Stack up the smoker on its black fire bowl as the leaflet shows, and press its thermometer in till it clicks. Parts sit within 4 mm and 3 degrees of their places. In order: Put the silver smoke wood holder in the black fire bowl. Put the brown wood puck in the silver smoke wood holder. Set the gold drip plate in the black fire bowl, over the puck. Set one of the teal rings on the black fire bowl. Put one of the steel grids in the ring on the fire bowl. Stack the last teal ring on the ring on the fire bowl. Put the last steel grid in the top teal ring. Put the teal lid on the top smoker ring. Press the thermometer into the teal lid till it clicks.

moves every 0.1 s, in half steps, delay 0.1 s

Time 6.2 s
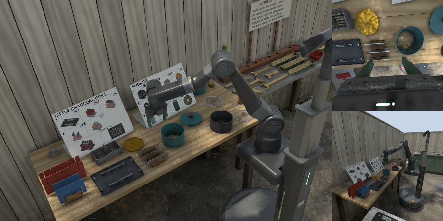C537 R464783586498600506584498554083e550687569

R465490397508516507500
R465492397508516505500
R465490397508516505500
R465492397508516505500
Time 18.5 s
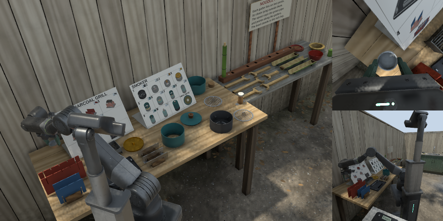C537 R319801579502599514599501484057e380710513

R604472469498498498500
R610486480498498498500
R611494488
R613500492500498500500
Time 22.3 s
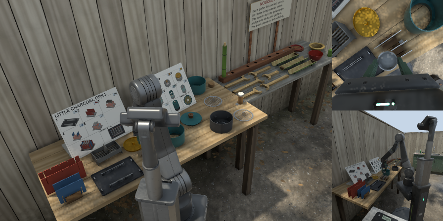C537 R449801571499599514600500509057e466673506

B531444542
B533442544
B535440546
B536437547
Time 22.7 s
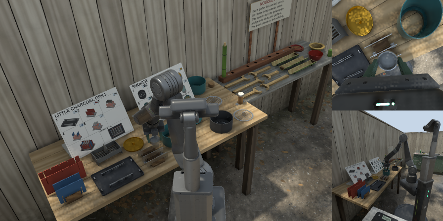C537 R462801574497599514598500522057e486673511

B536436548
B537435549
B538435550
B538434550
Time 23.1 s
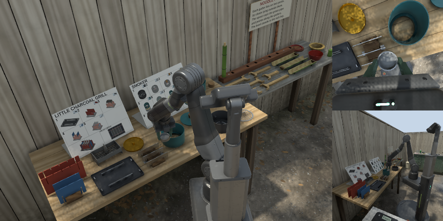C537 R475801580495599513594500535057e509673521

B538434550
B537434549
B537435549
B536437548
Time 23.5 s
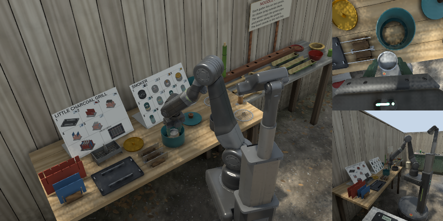C537 R488801588493599512587500549057e530673534

B535438547
B534440545
B533442544
B532445542
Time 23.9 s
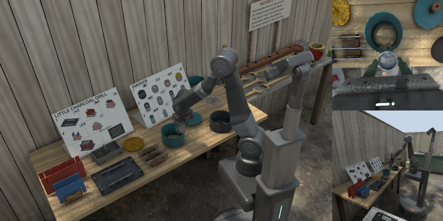C537 R500801598492599511579500562057e552673553

B530447540
B527450537
B525454535
B523458532
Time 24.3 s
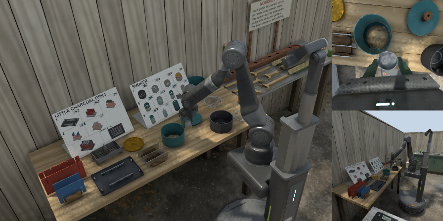C537 R507801605491599510572500569057e561673565

B521462529
B519466525
B516470522
B514474519
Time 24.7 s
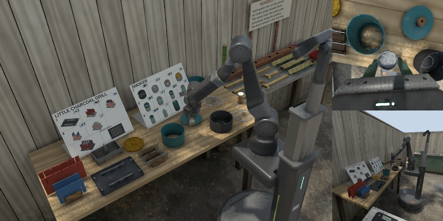C537 R512801612490599509566500575057e570673576

B511479516
B508484512
B505490508
B503495504
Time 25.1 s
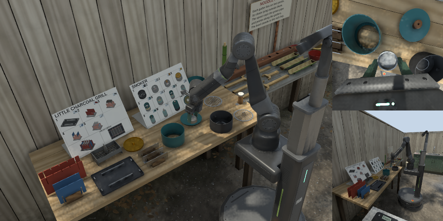C537 R515801616489599509563500578057e575673583

hold
hold
hold
hold
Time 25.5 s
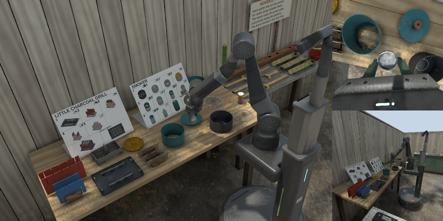C537 R515801616489599509563500578057e575673584

R514500507
R531504514
R556508524
R576512535
R593516543
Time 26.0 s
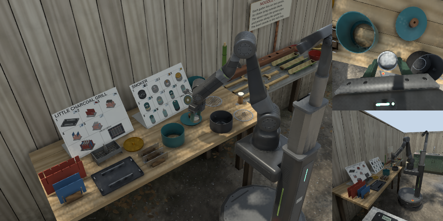C537 R521802619489599509562500578057e578672585

R599518545
R601518547
R601518547
R595516545
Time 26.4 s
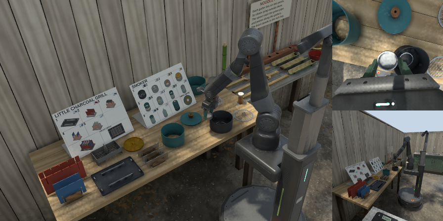C537 R541806628489599508562501578057e584670590

R585514540
R564510529
R541506519
R520504507
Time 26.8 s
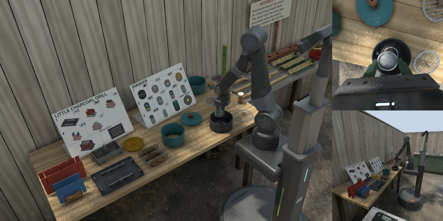C537 R558809637489599508563501578057e589670594

hold
hold
R500498500
hold
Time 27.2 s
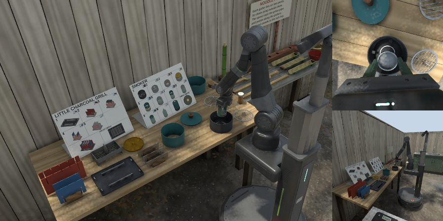C537 R561810638489599509563500578057e589670595

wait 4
R500500498
hold
hold
hold
R500510498
R498522498
R498542498
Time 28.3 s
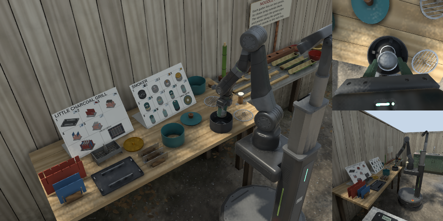C537 R560811637489599509563500578057e588670596

R500560500
R500570500
R500568500
R500552498
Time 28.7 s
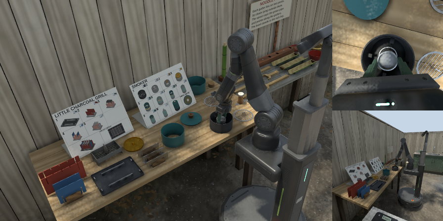C537 R560824637489599508563500578057e576676605

R502538498
R502526498
R502520500
hold
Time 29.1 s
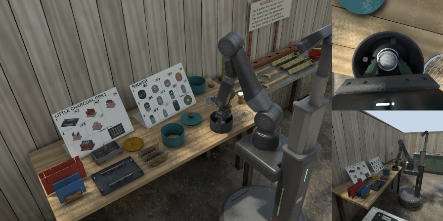C537 R560832637489599508563500578057e565683613

R502502498
hold
hold
R500502500500500500510
R500502500500500500508
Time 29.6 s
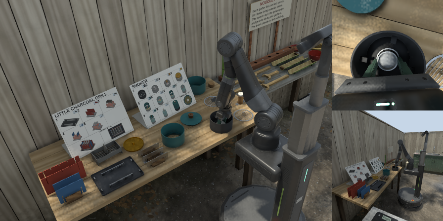C537 R560833637489599509563500578057e564684613

hold
hold
hold
R502498498
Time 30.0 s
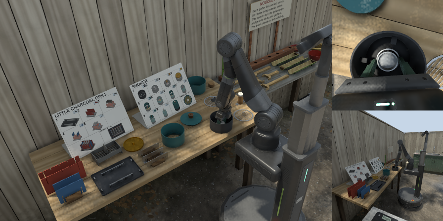C537 R560833637489599509563500578065e564685614

hold
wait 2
R502484500
R502466500
R502436500
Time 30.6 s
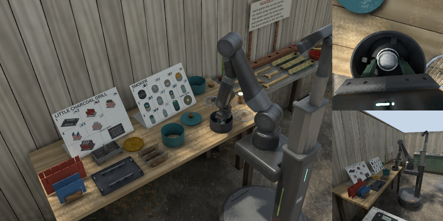C537 R560832637489599509563500578065e565684613

R500414502500500500506
R501400514500498500500
R502400532498496498500
R501420564498496498500
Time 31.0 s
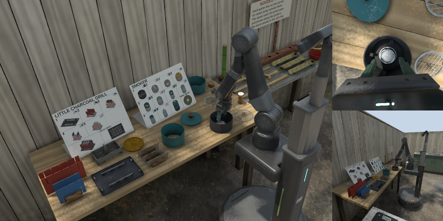C537 R560816638489599509562500578065e583673600

R498444590498494498500
R496466608498494496500
R498478612498494496500
R500486612498494496500
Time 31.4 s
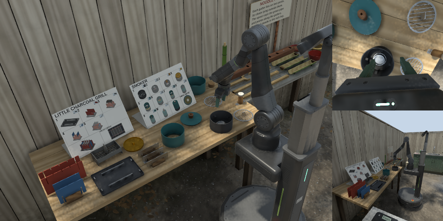C537 R560802655490599507559500581071e591671601

R500490612500494498500
R498492614500494498500
R498492614500494496500
R498492612500496496500
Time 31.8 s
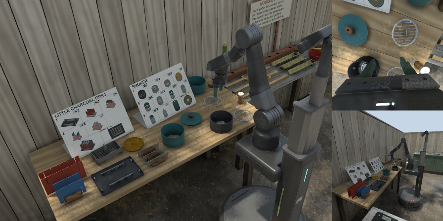C537 R559800680492600505555500584071e587676615

R500492610500496498500
R500492612500494498500
R498492612500494498500
R498492610500494498500
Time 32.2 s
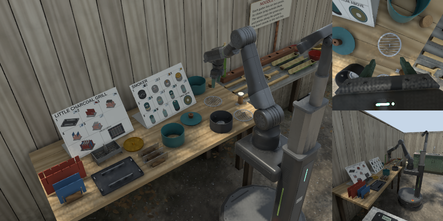C537 R559798704494600504552500586071e583685630

R498492610500494498500
R500496612498494496500
R498504612498494496500
R498520608500494498500
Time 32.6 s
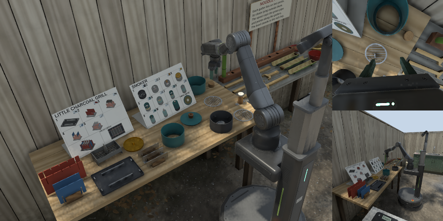C537 R558797728496600502548500588071e580697646

R497538600502494498500
R500560586500494498500
R499580570500494498500
R499592546500496498500
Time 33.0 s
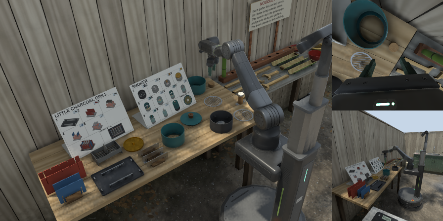C537 R558805750498600500544500590071e577718663

R498590526500496498500
R499568510
R500544502502498500500
R500520498502498500500
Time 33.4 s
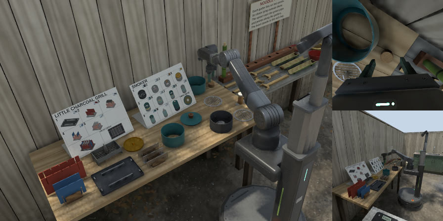C537 R557824757500600499541501591071e575735671

hold
hold
hold
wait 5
R500496496
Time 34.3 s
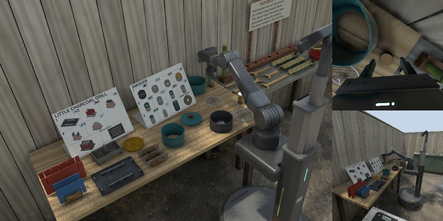C537 R557826757500600500540500592071e575736671

hold
hold
hold
R503510492
R505522488
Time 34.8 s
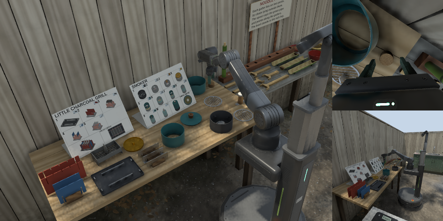C537 R557826757500600500540500592071e575736671

R505528490
R502528494
R500518496
hold
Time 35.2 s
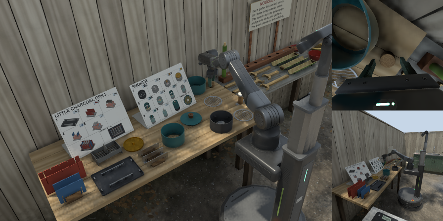C537 R558832756500600500540500592071e575737671

hold
R500498498500500500460
R500498498500500500460
R500498498500500500460
hold
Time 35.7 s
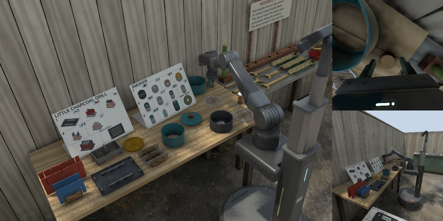C537 R558833756500600500540500592071e575737672

hold
R500498498500500500460
R500498498500500500490
R500498498500500500490
R500498498500500500490
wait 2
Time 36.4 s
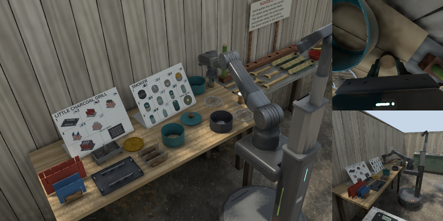C537 R558833756500600500540500592043e575737672

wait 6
R500486498
R500468498
R500438496
R501414492
R499398482
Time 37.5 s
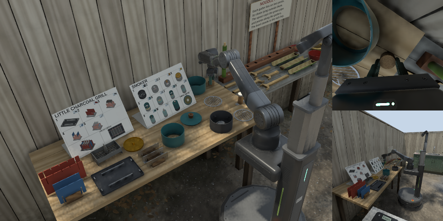C537 R558827756500600500540500592043e575734670

R500398468
R500406448
R501418428
R500440410
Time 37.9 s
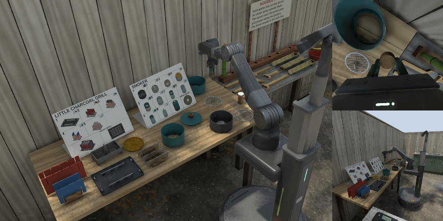C537 R558806749500600500540500592043e577718663

R499462398
R500484390
R500498388
R502508390
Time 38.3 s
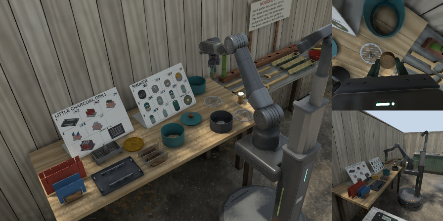C537 R558797729500600500540500592043e579699647

R502512390
R502512390
R500510388
R500512390
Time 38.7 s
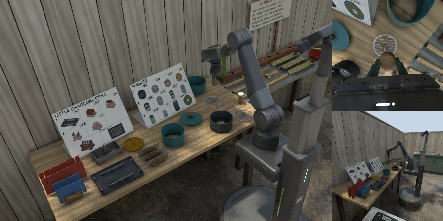C537 R559800706500600500540500592043e581687633

R502512390
R502512390
R502510390
R502512390
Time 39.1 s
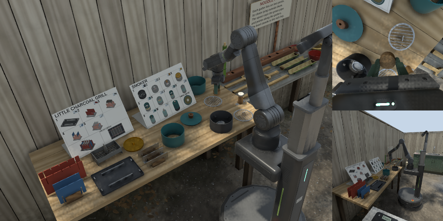C537 R559802682500600500540500592043e583679620

R502512390
R502512390
R502512390
R501512396
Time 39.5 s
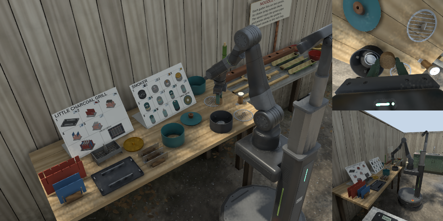C537 R559805659500600500540500592043e585674607

R501510406
R501506432
R501504458
R501502480
